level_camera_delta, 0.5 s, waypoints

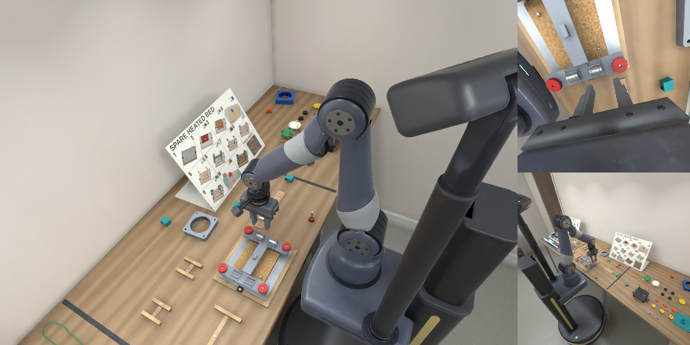R -44 846 634, 0 100 0, -87 0 49, 37. Base. Camera 1753, -4 70 72, 100 6 0

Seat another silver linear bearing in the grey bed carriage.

R517506598500499500500
